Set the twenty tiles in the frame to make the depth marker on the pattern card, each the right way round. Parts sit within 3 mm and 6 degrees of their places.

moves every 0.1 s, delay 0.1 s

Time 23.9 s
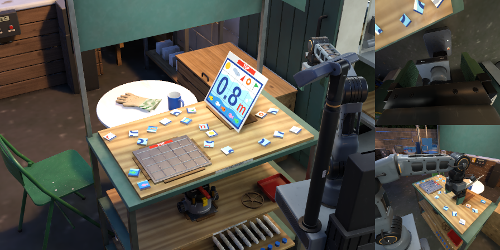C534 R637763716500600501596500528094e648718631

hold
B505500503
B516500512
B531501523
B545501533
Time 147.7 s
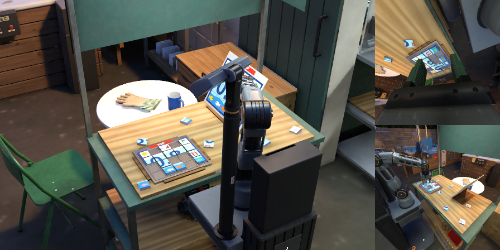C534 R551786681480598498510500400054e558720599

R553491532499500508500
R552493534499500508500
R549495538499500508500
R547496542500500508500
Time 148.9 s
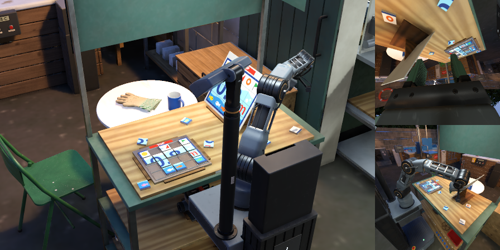C534 R603781735448585507487500401054e584732660

R508526560502525503500
R501533556502524502500
R494541549502521502500
R490548543502517502500
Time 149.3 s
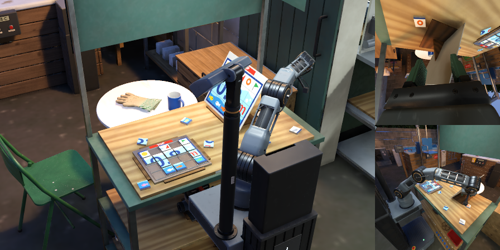C534 R606792762450582527451500413054e590748676

R486552536501514501500
R483554531501511500500
R481557525501508500500
R481557520501505500500
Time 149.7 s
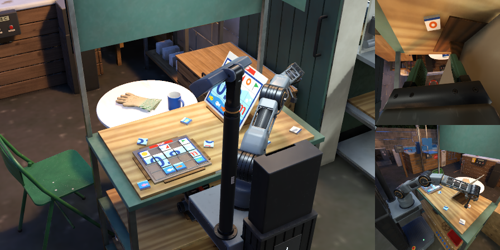C534 R601810775454581536438500422054e588755681

R483550515500503500500
R486539510500502500500
R492523505
hold
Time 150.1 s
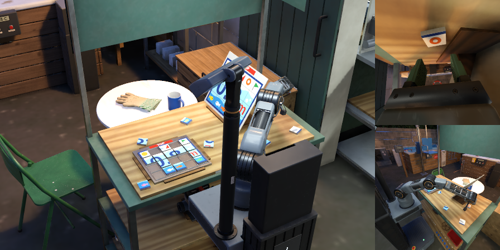C534 R594830782456581539434500425054e586764687

hold
hold
R501510499
R500519499500499500500
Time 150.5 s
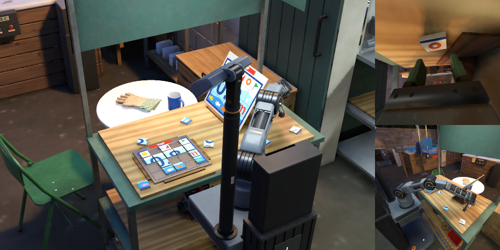C534 R593832782456581539434500425054e586765688

R500518499
R500510500
hold
hold
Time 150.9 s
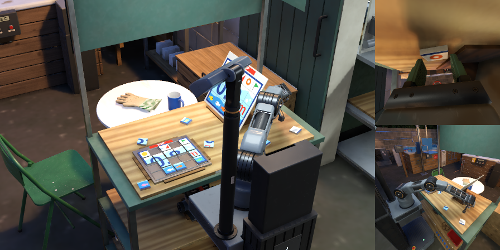C534 R593839782456581539434500425054e587768689

hold
R499500500
R499500500500500500482
hold
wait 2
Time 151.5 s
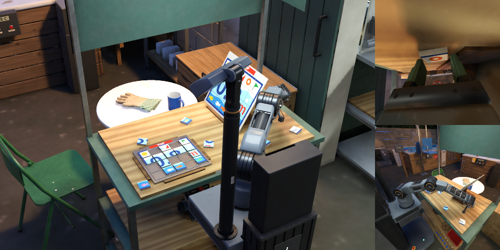C534 R593839782456581539434500425054e587768689

hold
hold
R500498500
R500486500
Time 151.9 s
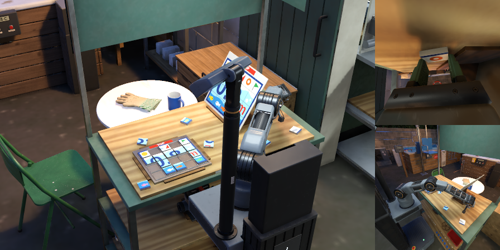C534 R593839782456581539434500425045e587768689

R502474498500499500500
R513468488500492500500
R524469476500484500500
R530470464500477500500
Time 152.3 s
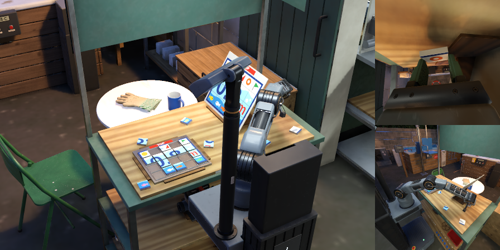C534 R595830780454581537438500422045e587764687

R529471456500472500500
R527472450499468500500
R525473448499466501500
R520474445499464501500
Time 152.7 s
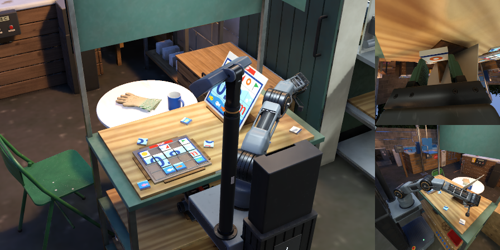C534 R607818763444581518471501404045e594760682

R514476442499463500500
R502478441500461500500
R489482443499461501500
R473489452499465500500
